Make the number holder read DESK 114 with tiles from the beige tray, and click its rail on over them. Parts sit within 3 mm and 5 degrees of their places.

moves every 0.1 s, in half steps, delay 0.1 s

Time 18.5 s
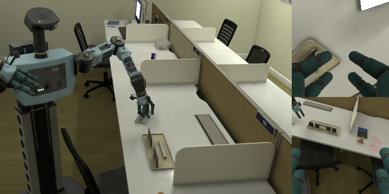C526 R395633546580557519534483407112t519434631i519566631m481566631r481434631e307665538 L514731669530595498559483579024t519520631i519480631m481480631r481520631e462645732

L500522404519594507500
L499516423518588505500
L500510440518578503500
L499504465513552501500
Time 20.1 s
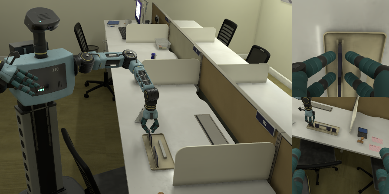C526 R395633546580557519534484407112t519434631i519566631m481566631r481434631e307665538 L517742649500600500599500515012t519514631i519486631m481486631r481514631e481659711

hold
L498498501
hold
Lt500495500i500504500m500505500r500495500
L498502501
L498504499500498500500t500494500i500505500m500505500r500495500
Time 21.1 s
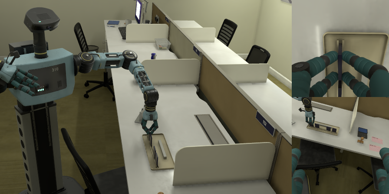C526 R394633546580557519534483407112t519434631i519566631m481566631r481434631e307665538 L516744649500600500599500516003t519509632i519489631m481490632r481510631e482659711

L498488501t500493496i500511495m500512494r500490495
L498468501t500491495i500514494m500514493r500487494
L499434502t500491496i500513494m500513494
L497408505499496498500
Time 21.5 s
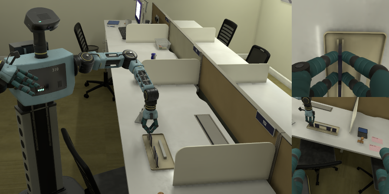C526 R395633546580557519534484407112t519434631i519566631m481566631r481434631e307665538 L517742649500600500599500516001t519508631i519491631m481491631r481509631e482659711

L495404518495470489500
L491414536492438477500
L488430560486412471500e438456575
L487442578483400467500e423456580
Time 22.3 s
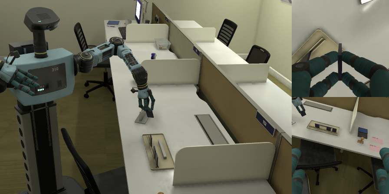C526 R394633546580557519534484407112t519434631i519566631m481566631r481434631e307665538 L514717669529596498548487587001t519508631i519491631m481491631r481508631e462646732

L483494631474378495500e402478542
L485498631476380503500e415490532
L486502627477380508500e432498523
L486506622479382514500e454502513
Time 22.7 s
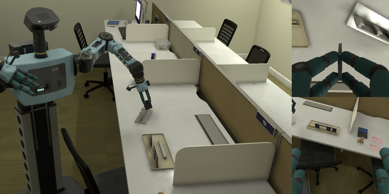C526 R394633546580557519534484407112t519434631i519566631m481566631r481434631e307665538 L511716692530595505476502597001t519508631i519491631m481491631r481508631e444641740

L487510610480386518500e471504508
L490510596483390521500e492504502
L493512579486398523500e506508500
L496516559489408522500
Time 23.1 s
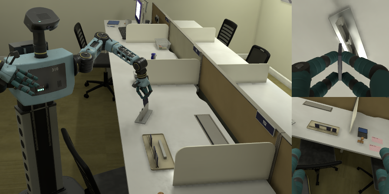C526 R394633546580557519534484407112t519434631i519566631m481566631r481434631e307665538 L509718709516598509424507565001t519508631i519491631m481491631r481508631e437641742

L498522536494438514500
L497528518
L497524505501492502500
L496516501
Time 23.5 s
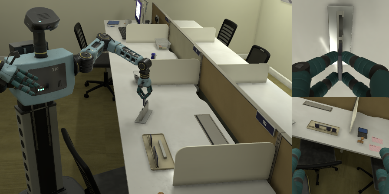C526 R395633546580557519534483407112t519434631i519566631m481566631r481434631e307665538 L508722717503600508404500527001t519508631i519491631m481491631r481508631e440643742

L498508501
hold
hold
hold
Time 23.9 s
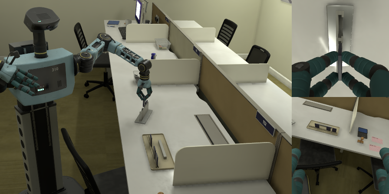C526 R395633546580557519534483407112t519434631i519566631m481566631r481434631e307665538 L508724718502600508404500527001t519508631i519491631m481491631r481508631e441643742

L500504500500502500500
L502508499500504500500
L502510499
L499508498
L497506497500502500500
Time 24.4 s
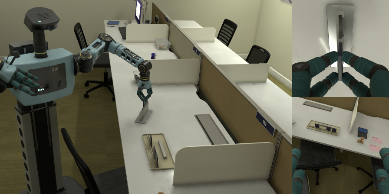C526 R395633546580557519534483407112t519434631i519566631m481566631r481434631e307665538 L509726717502600508404500528001t519508631i519491631m481491631r481508631e442643741

L497504497
L498504499
L498506501496500499500
L499510504492500500500
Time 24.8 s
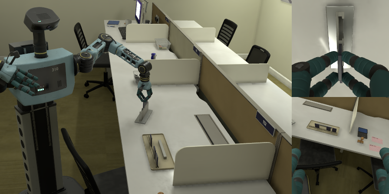C526 R395633546580557519534483407112t519434631i519566631m481566631r481434631e307665538 L509727717502600508404500529001t519508631i519491631m481491631r481508631e442643741

L500514506488500503500
L500526508488500503500
L500536506490500503500
L499542504
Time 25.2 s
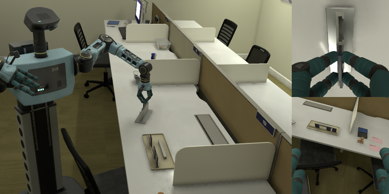C526 R394633546580557519534483407112t519434631i519566631m481566631r481434631e307665538 L509730718501600502404500529001t519508631i519491631m481491631r481508631e442645741

L498540501
L498530501
L498520501t500493497i500513494
L498510501
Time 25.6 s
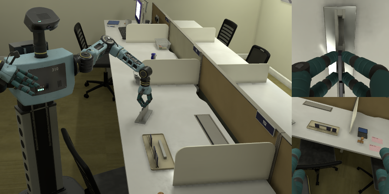C526 R395633546580557519534483407112t519434631i519566631m481566631r481434631e307665538 L509737718500600500404500529001t519508631i519491631m481491631r481508631e445646741

hold
L498500501
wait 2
L498498501t500496498i500507497m500506497r500494497
L498494501t500500501i500499500m500499500r500501500
L498478501t500502500i500498500m500498500r500502500e490500503
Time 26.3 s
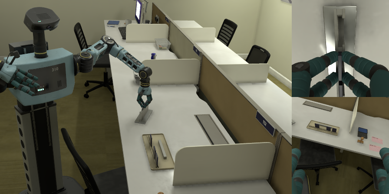C526 R394633546580557519534483407112t519434631i519566631m481566631r481434631e307665538 L509738718500600500404500529001t519508631i519491631m481491631r481508631e445647741

L499460496499504498500t500504500i500496500m500496500r500504500e485496504
L499454482505520488500t500511499i500490500m500490500r500510500e475492507
L500458463511538478500m500491500
L501468437515554471500t500507500i500494500
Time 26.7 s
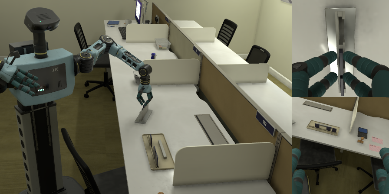C526 R395633546580557519534484407112t519434631i519566631m481566631r481434631e307665538 L509734718501600500405501531007t519511631i519487631m481488631r481512631e442646741

L504474416516562469500
L508480394517568470500
L510486381515570473500e540502487
L511496368513572480500e559516481
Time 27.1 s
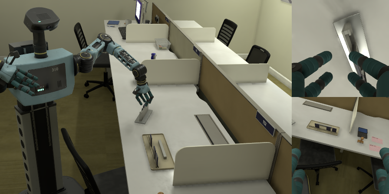C526 R394633546580557519534483407112t519434631i519566631m481566631r481434631e307665538 L510728704522597507424513564023t519520631i519480631m481480631r481520631e442643741

L511504362511574487500
L512506357510576493500
L513504355512578497500
L513500353512580497500
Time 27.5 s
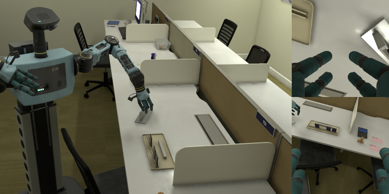C526 R394633546580557519534483407112t519434631i519566631m481566631r481434631e307665538 L513727683532595503456512589023t519520631i519480631m481480631r481520631e454646737

L515498353512582497500
L513498355511582495500
L513498355511582495500
L513498353510580493500
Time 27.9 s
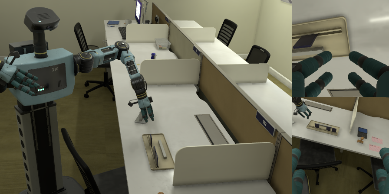C526 R395633546580557519534483407112t519434631i519566631m481566631r481434631e307665538 L516728654533594493510504599023t519520631i519480631m481480631r481520631e471651725

L513500353512578490500
L515508354512576490500
L514516357512576492500
L516522363513574494500e542530382
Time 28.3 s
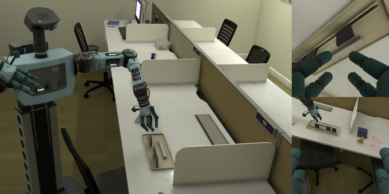C526 R395633546580557519534483407112t519434631i519566631m481566631r481434631e307665538 L519728628531594485555495584023t519520631i519480631m481480631r481520631e483658708

L513524370515572496500e533522379
L513524384515568496500
L511520397518566497500
L510514418518562497500
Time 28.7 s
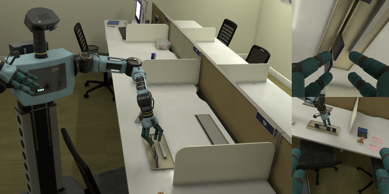C526 R395633546580557519534483407112t519434631i519566631m481566631r481434631e307665538 L521732606526595481582488555023t519520631i519480631m481480631r481520631e490663687

L509508437516556498500
L506504463510536497500
L502502485504518499500
hold
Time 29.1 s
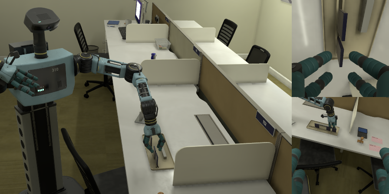C526 R394633546580557519534484407112t519434631i519566631m481566631r481434631e307665538 L523735591519597483597484518024t519520631i519480631m481480631r481520631e490665672

hold
hold
hold
hold
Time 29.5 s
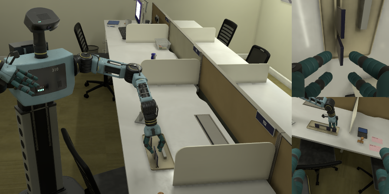C526 R394633546580557519534484407112t519434631i519566631m481566631r481434631e307665538 L523736591519597483597483516024t519520631i519480631m481480631r481520631e490665672

hold
L501500504
hold
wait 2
L505508496511498509500t500496500i500505500m500505500r500495500
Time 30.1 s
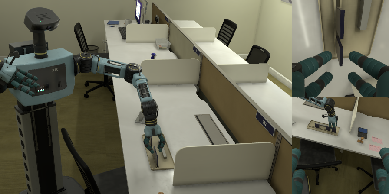C526 R394633546580557519534484407112t519434631i519566631m481566631r481434631e307665538 L523736591519597483597483516024t519520631i519480631m481480631r481520631e490666672

L512516492520498521500
L514524490526498528500t500499500i500501500m500501500r500499500
L510526491525500530500t500496499i500506498m500506498r500494498
L503528497518500520500t500501500i500501500m500501500r500499500
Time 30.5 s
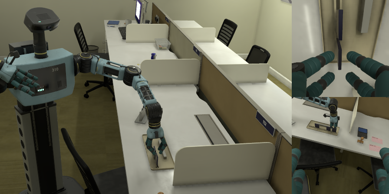C526 R394633546580557519534483407112t519434631i519566631m481566631r481434631e307665538 L525738590509599493598492516017t519517631i519484631m481484631r481516631e489667662

L498526501t500497500i500505499m500505499r500495499
L499518502t500495498i500508497m500508497r500492497
Lt500492497i500512495m500512495r500488495
L499502502t500501500i500497501m500497501r500503501
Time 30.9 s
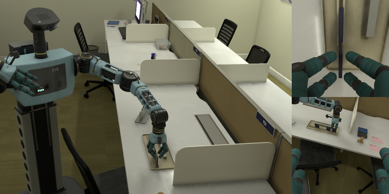C526 R394633546580557519534484407112t519434631i519566631m481566631r481434631e307665538 L526743590500600501599500515010t519514630i519488630m481488630r481512630e485670652

Lt500504502i500493503m500494503r500506503
Lt500505502i500492503m500492503r500507503
Lt500502502i500496502m500496502r500504502
Lt500499500i500501500m500502500r500498500
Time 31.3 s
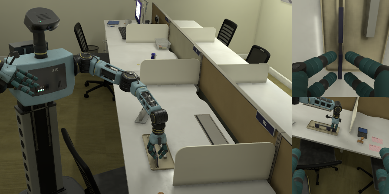C526 R394633546580557519534484407112t519434631i519566631m481566631r481434631e307665538 L526744589501600500599499515013t519515631i519486631m481486631r481514631e485670652

L499500502t500495500i500505500m500505500r500494500
L499504502499500502500t500494500m500506500
L499506502t500495500i500505500m500505500r500494500
Lt500495500i500505500m500505500r500494500
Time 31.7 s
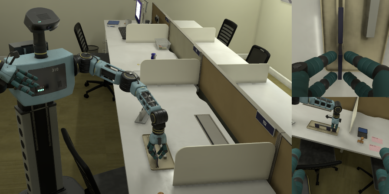C526 R394633546580557519534484407112t519434631i519566631m481566631r481434631e307665538 L526744590500600500599500515007t519512631i519488631m481488631r481511631e485670652

Lt500494500i500505500m500501500r500496500
Lt500497499i500504498m500505498r500495498
L498490501t500495497i500509495m500510495r500491495
L498476501t500493495i500514492m500516492r500486492
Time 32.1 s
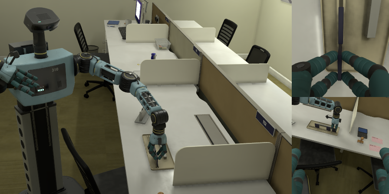C526 R394633546580557519534483407112t519434631i519566631m481566631r481434631e307665538 L526744590500600500599500515002t519508632i519490632m481489632r481509632e485670652

L499446502i500514493m500514493r500487493
L499414504499498498500i500512495
L497402518493484491500m500513494e526454555
L493408535485462483500
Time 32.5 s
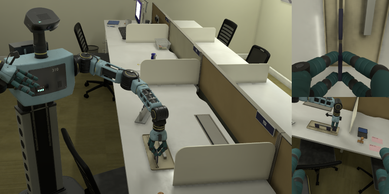C526 R394633546580557519534484407112t519434631i519566631m481566631r481434631e307665538 L526737589500600500599500516001t519508630i519491630m481491631r481508631e486667654

L487426564475444478500
L482438586470432475500
L478450606467426478500
L473460620468424482500
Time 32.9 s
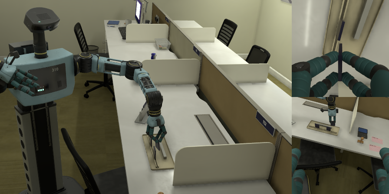C526 R394633546580557519534484407112t519434631i519566631m481566631r481434631e307665538 L524723598515598490590491543001t519508630i519491631m481491631r481508631e491660676

L472472630471422492500
L473480641475418499500
L472490647479416506500
L471496649484414509500
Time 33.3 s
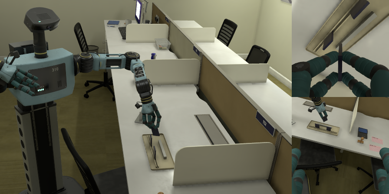C526 R394633546580557519534484407112t519434631i519566631m481566631r481434631e307665538 L520717620530594482559496580001t519508630i519491631m481491631r481508631e486657703

L472500651484412511500
L472500651484410511500e416478602
L472500653486410510500
L472500651486410508500
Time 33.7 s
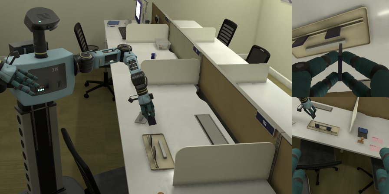C526 R395633546580557519534484407112t519434631i519566631m481566631r481434631e307665538 L516716646533594489511508599001t519508630i519491631m481491631r481508631e472652723

L472500651488410510500
L471502649488412510500e394484561
L474504644492414515500e405490547
L477506639493416519500e420494533
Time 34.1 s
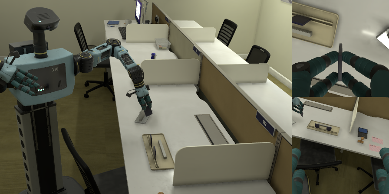C526 R394633546580557519534484407112t519434631i519566631m481566631r481434631e307665538 L511716672532595498458516590001t519508630i519491631m481491631r481508631e454649737

L479508626494418524500e443496520
L482510613495420528500e462494513
L485512596497426528500e485502504
L488514576497430526500
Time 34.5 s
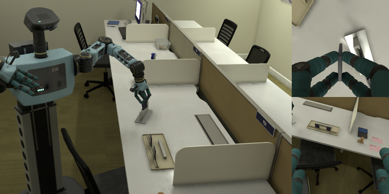C526 R394633546580557519534484407112t519434631i519566631m481566631r481434631e307665538 L507718694518598506419511558001t519508630i519491631m481491631r481508631e442648742

L493520550499448519500
L495528526499470511500
L496526509
L497520503
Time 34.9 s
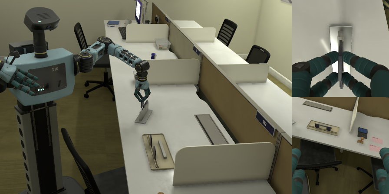C526 R394633546580557519534483407112t519434631i519566631m481566631r481434631e307665538 L505721704503600508404501529001t519508630i519491631m481491631r481508631e442648742

L498510501
hold
hold
L498500501
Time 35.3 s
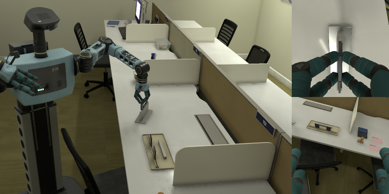C526 R395633546580557519534484407112t519434631i519566631m481566631r481434631e307665538 L505724705502600508404500527001t519508630i519491631m481491631r481508631e443648742

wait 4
L498498499
hold
hold
hold
L499506502502502499500
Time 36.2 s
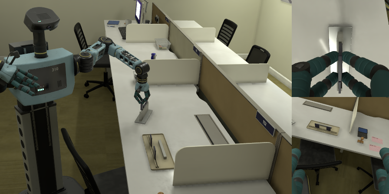C526 R395633546580557519534484407112t519434631i519566631m481566631r481434631e307665538 L505724705502600508404500527001t519508630i519491631m481491631r481508631e443648742

L501512502
L501512502
L500510500500502500500
L498506499
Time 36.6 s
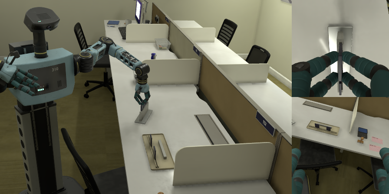C526 R395633546580557519534484407112t519434631i519566631m481566631r481434631e307665538 L505726705503600509404500528001t519508630i519491631m481491631r481508631e444648741

L497504497
L498502499498500501500
L498504501496500501500
L499510504492500502500
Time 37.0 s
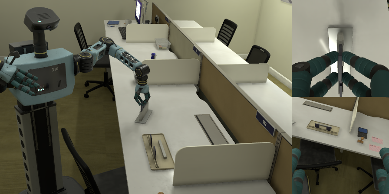C526 R395633546580557519534484407112t519434631i519566631m481566631r481434631e307665538 L505727704502600509404500528001t519508630i519491631m481491631r481508631e444648741

L500516508488500503500
L500526508488500503500t500494498i500513494
L498536507490500503500
L497542505
